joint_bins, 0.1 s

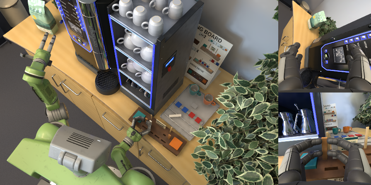R joints -56 -26 19 101 64 79 -20, 467 -36 69, 98 -19 8, -18 -98 -9, 10, tips 18 -13 131, 18 13 131, -18 13 130, -18 -13 130. L joints 49 15 74 88 134 148 -91, 443 524 441, 74 50 -44, 60 -20 78, 126, tips 18 74 147, 18 -74 147, -18 -74 147, -18 74 147. Torso joints 645. Base. Camera -19 -275 1493, 39 23 -89, 47 -88 -2

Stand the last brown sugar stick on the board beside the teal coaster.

129 128 130 128 134 128 118 0 128 128 128 128 128 128 128 128 128 128 128 128 128 128 128 128 128 128 128 255 128 128 128 128 128 128 128 128 128 128 128 128 128 128 128 128
